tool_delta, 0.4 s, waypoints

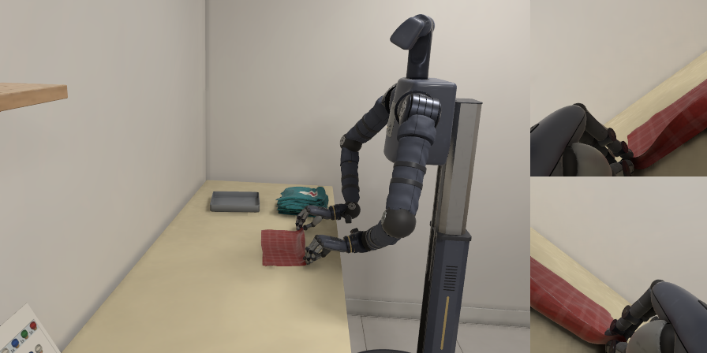R 158 703 1955, -67 74 -3, -74 -68 -3, 0, tips 14 38 124, 21 50 126, 6 48 125, -13 47 122, -28 49 109. L 166 704 1643, -67 74 -3, 74 67 3, 0, tips 18 -40 124, 23 -53 126, 3 -46 124, -13 -47 122, -28 -49 109. Base. Camera 726, 1 24 97, 100 -3 0

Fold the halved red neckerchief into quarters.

R499498498485500500500t505530487i498481491m499492496r500500500 L500502498515499499500t501472487i496521491m502506497r500499500l500499500 B500500500
